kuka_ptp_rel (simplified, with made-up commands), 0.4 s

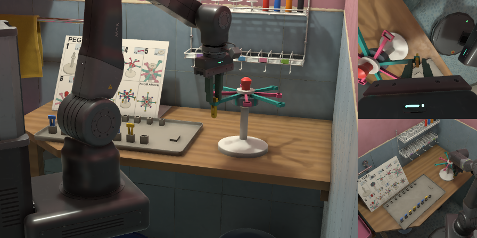R joints -19 18 99 0 60 94, 450 65 194, 4 2 -100, -97 -26 -4, 24. Torso joints 421. Base. Camera -300 -1207 609, 43 85 -31, 90 -45 1

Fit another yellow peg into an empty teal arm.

PTP_REL {A1 -1.84, A2 -2.80, A3 -1.27, A4 -0.06, A5 4.07, A6 0.89}
